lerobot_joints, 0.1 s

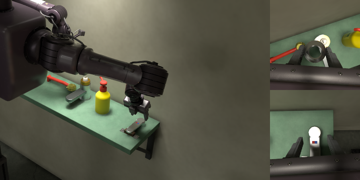R joints 76 70 -108 107 -37 -25 -68, 491 -315 68, 43 3 -90, 7 -100 0, 60. L joints 95 35 -107 109 -60 -18 -43, 506 72 179, 36 -15 -92, -40 -92 0, 53. Torso joints 849. Base. Camera -604 -906 971, 74 42 -53, 55 -83 9
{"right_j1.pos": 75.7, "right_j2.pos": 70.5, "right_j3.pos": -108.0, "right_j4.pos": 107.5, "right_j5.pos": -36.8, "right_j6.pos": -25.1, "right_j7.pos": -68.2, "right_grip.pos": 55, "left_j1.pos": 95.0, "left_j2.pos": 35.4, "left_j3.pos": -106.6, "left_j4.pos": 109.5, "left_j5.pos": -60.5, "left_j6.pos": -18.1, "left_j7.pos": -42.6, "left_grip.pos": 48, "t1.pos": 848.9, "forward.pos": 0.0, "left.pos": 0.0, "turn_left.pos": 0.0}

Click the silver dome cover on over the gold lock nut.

{"right_j1.pos": 75.8, "right_j2.pos": 70.6, "right_j3.pos": -107.9, "right_j4.pos": 107.7, "right_j5.pos": -36.9, "right_j6.pos": -25.2, "right_j7.pos": -68.1, "right_grip.pos": 55, "left_j1.pos": 93.7, "left_j2.pos": 28.7, "left_j3.pos": -106.6, "left_j4.pos": 103.9, "left_j5.pos": -59.7, "left_j6.pos": -18.5, "left_j7.pos": -41.4, "left_grip.pos": 38, "t1.pos": 848.7, "forward.pos": -0.2, "left.pos": 0.0, "turn_left.pos": 0.0}
